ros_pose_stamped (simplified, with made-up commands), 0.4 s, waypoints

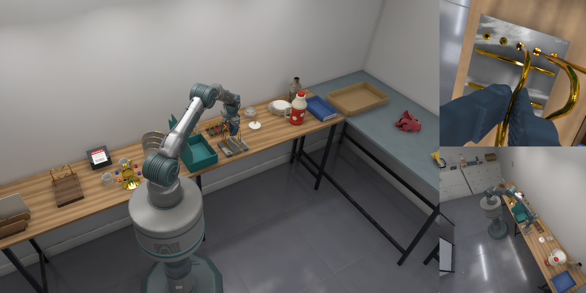R 600 -373 913, -6 -2 -100, 92 39 -6, 4. Base. Camera -983 -197 2283, 73 -4 -68, -7 -100 -1
pose: {position: {x: 0.6001, y: -0.3732, z: 0.9125}, orientation: {x: -0.552, y: -0.833, z: 0.024, w: 0.019}}
gripper: {position: 0.0038}
base: {forward: 0.0000, left: 0.0000, turn_left: 0.000}

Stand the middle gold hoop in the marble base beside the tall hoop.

pose: {position: {x: 0.6008, y: -0.3738, z: 0.9124}, orientation: {x: -0.552, y: -0.833, z: 0.029, w: 0.020}}
gripper: {position: 0.0192}
base: {forward: 0.0000, left: 0.0005, turn_left: 0.000}
